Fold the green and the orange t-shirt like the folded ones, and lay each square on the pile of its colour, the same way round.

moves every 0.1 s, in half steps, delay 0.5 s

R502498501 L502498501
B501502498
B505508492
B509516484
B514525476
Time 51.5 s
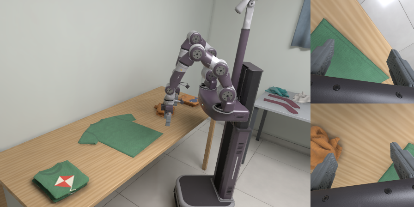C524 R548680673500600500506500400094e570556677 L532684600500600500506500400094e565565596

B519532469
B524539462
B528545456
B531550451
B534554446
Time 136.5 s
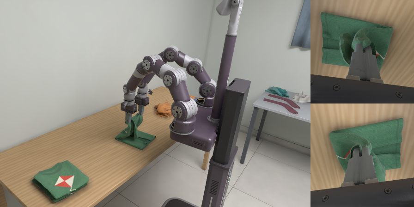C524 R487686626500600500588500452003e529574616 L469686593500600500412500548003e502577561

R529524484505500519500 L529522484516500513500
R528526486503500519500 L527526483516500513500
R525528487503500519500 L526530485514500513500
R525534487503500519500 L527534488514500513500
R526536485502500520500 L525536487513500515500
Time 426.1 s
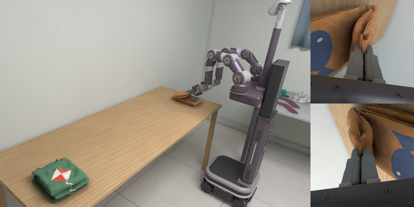C524 R609698795422556528546582466007e660596776 L592698772447557563454418535007e624596733

R516514489501498503500 L516514488
R516514489 L514512489502500501500
R516510489 L514510489504500502500
R514508489501500503500 L513510490
R513508490 L513508490502502501500
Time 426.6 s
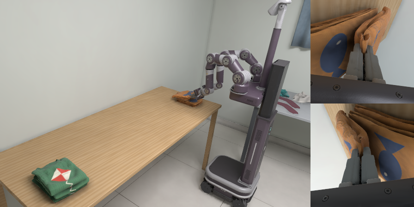C524 R613704792421554528545583466007e659603775 L596704769447555564455417534007e624603735

R510508491 L513506490
R509506493 L510506491
R509504495 L507504494
R506502496499498502500 L504502495
L503500497
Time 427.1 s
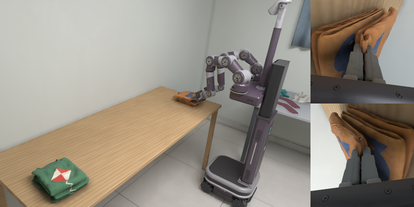C524 R616707789420553527544583467007e658608774 L599707767447554565456416533007e624608737

Re490502502
hold
hold
hold
hold
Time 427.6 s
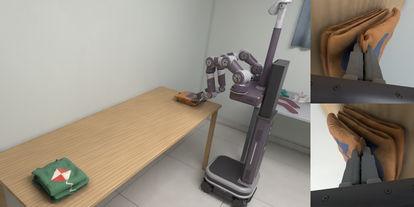C524 R618709788419553527544584467007e658610774 L601709765447554566456416533007e624611737

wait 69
R503498499
R503498497 L503498497
R507498494 L507500494502500501500
R510500491 L510500491
R513500490 L513500490
R513500490 L513500490
R513500490 L513500490
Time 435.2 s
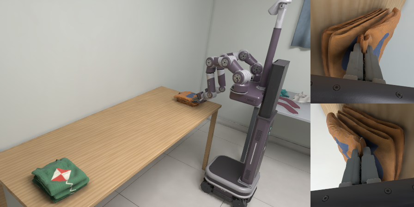C524 R618709788419552526544584467007e658610774 L601709765447554566456416533007e625611737

R512500492 L512500492
R509500493 L509500495500502500500
hold
hold
L501498498
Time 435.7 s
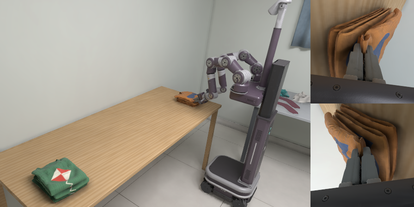C524 R621710786419552526544584467007e658611773 L604710763447553566456416532007e625612737

hold
hold
hold
hold
hold
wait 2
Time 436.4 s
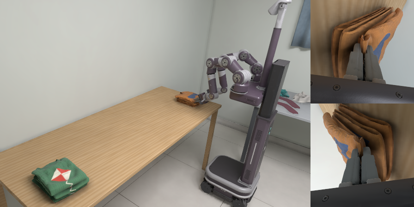C524 R622710785419552526544584467007e658612772 L605710762448553567456416533007e626613737

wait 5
R502498501500498500507 L501498498500500500510
R500496500500498500514 L500496500500500500513
R499492502 L499492502
R497490501500500500506 L497490503502500501507
R497490503 L497490503
R497490503500500500507 L497490503500500500507
R497490501 L499490502
R498492499 L500492500
R503494497 L503494497
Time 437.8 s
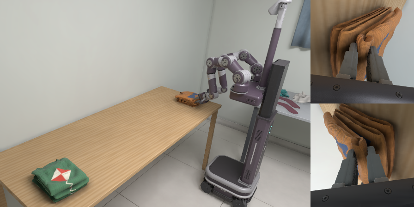C524 R622709785419553526544584467027e658611773 L605709763448553567456416533027e626612737

R509494495498500499503 L507494494499500497503
R514496489497500497500 L513496490497500497500
R519496486495500496500 L519496486496500494500
R522498485494500493500 L522496484494500493500
R520496485492500492503 L520496485495500491503
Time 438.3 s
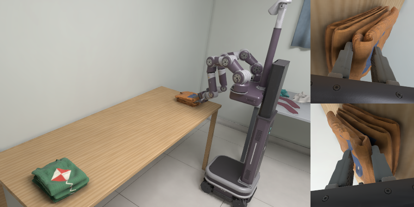C524 R621707786419553526544584467034e658609773 L604707763448553567456416533034e625610737

R516496488493500491500 L516498488493500491500
R510496491493500491500 L510496491493500491500
R504492495494500489500 L506492496491500490500
R503490499493500486503 L503488499490500489500
R502484501490502483500 L501484498486498487500
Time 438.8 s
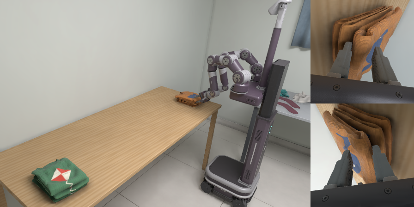C524 R625707783421557524547580464040e659606772 L608706760451558565452420536040e627607737

R503482499489504480500 L501482498485496485504
R501478498489504480500 L500478500483496484500
R503478499488504477503 L500478500481498483504
R502478501489504476500 L501478498479496482500
R502480501491504476500 L501480498479496482500
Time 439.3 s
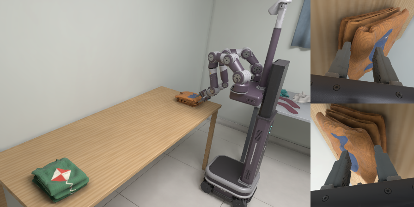C524 R626705782427565520554574460043e660599772 L610705759456566561446426541040e627600735

R502484501493504477500 L501484498481498483500
R503490499492504479500 L501488498484498487500
R500494500493502482500 L501494498486498487500
R499496502493502482500 L500498500485498489500
R499498502495502482500 L499498502485498489500
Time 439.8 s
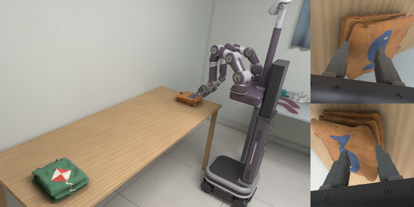C524 R627700782443581515567556450046e663585772 L609700759466582546433444550046e629585732

R499498502495502482500 L499498502485498489500
R497498501495502482500 L497498503485498489500
R495498502495502481500 L496498500485498489500
R493496501495502482500 L495498502485498489500
R496496505496502485500 L497498503487500490500
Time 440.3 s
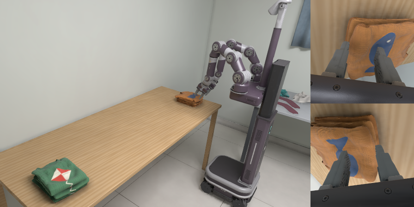C524 R627698782459591510574539445046e665578771 L609698759476591533427460555046e630578729

R501500512499502487500 L497498503488500493500
R501502507497502486500 L497498501488498493500
R499500497495500487500 L497498501490498493500
R495498496493500491503 L497498501492500494503
R496496498496500494500 L498498499493500495500
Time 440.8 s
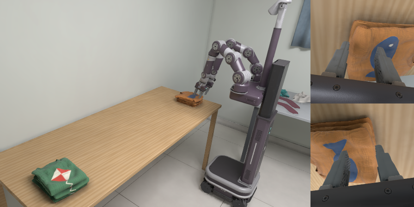C524 R625698783475596507578525442046e664577771 L608698760485597520422476558046e630577730

R500498500498500495500 L499498502
hold
L503498499500500500500
hold
hold
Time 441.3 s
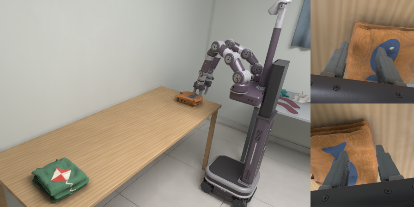C524 R624698784485599504579514441049e662578772 L607698760491599511421486560049e629578730

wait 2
R500500500 L500502500
R501502498 L501504498
R503506499 L503506499498500499500
R503510499501500498500 L503510499
R503516499 L503514499
R503518499501500498497 L503518499498500499497
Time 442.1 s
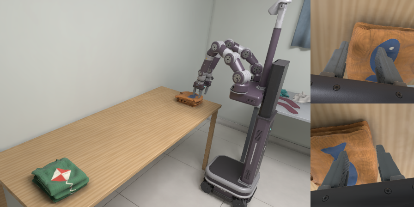C524 R624698784487599503580512441049e661578773 L607698760492599510421487560049e629578731

R503520497 L503520499
R501520498499502497500 L503520499
R503524499 L503520497500500500500
R503524499 L503522497499500497500
R503522497500500500500 L503522497
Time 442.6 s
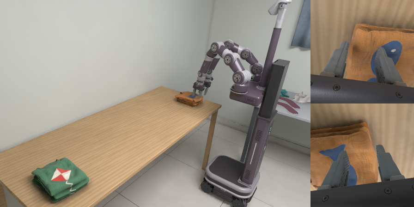C524 R624701784488599503580512441049e660580773 L607701760493599509421488560049e628580732

R503522497499500497500 L501520498498500499500
R503520497 L501520498
R503518499 L503518499
R503516499 L503516499
R503514499501500498500 L503512499498500499500
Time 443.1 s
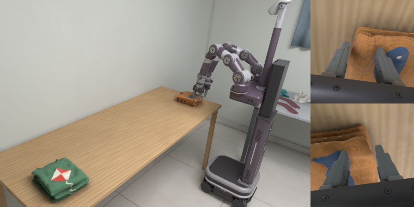C524 R625707784490599503579510440046e657586774 L607707760494599508420490560046e627585734

R501508498 L503508499
R501504498 L503506499
hold
hold
hold
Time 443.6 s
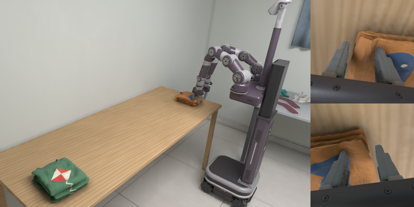C524 R625713783491600502580508440046e655590774 L607712760494600507420491560046e625590736

hold
hold
hold
hold
hold
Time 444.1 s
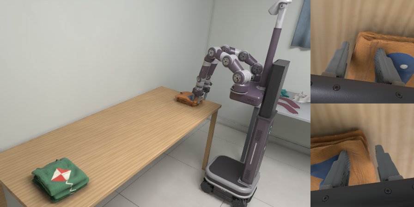C524 R625714783492600503580509440046e655591774 L607713760494600507420491560046e625591736

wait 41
R501504498499500502497 L503506499500500500500
R500504500499500502494 L501506498502500501494
R500504500499498502500 L501504498502500501500
R500504500500498500495 L501506498500500500495
R499504502502500501500 L500504500500500500500
R499504502499500502494 L500504500500500500494
R497504501499500502500 L500504500502500501500
R497504501500500500495 L500506500503500499495
R497504501500500500500 L497504501
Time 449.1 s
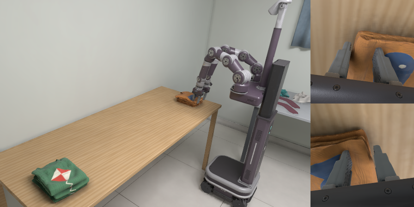C524 R624714784490599503580510441036e655591774 L607713761493599508420489560036e625591736

R497504501499500502494 L497504501500500500494
R497504503 L497504501
R497504501502500501495 L497504501502500501495
R497504503 L497506503
R497504501499500502496 L497506503502500501495
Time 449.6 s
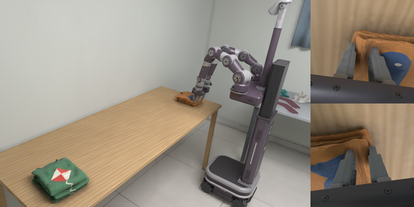C524 R623714785488599504579512440025e655592774 L606713761492599510421487559026e625591736

R497504503499500502500 L497504503
R497504503499500502493 L497504503500500500493
R497504501500500500493 L495506502500500500493
R498504499500500500500
R498504499 L497506501502500501500
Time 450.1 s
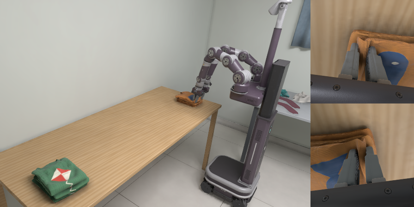C524 R622713785486599505579514441014e655592775 L605713762491599511421486559014e625591736

hold
hold
hold
hold
hold
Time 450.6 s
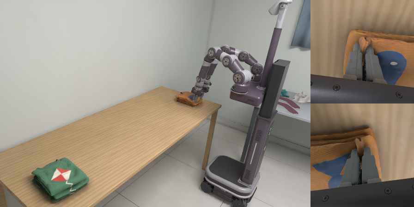C524 R622713786485599504579514441008e655592775 L604712762491599512421486559009e624591736

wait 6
R498500499501500503500 L497502501
R497494501 L497498501503500503500
R497486501501500507500 L496490500507500505500
R497478501502498510500 L497480501508500506500
R499470502505498513500 L495470502509500508500
R499464502505500513500 L497466503511502509500
R499460502505500513500 L497462503510502511500
R497460503504498515500 L497462501510500511500
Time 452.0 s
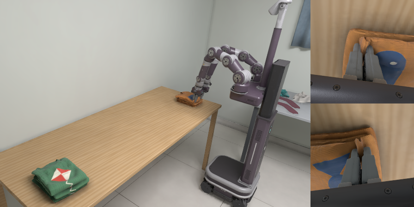C524 R621713786484599505579515441008e655591775 L604712763490599513421485559008e625590735

R497462503504498515500 L497462503511500509500
R497464503505498513500 L497464503511500509500
R494464504506500511500 L494464504509500508500
R494464504504500511500 L494464504509502508500
R494464504503498512500 L494464504509502508500
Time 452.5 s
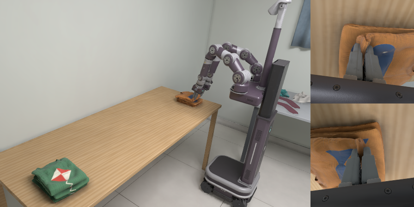C524 R620705787474596508577526442007e659584774 L603705763484596521423474558008e627584732

R495464507505498513500 L493464506509500508500
R492462508506500511500 L491462507509500508500
R491462507506500511500 L491462507509502508500
R489462506506498511500 L491460507509502510500
R490462509506498511500 L490462509509500510500
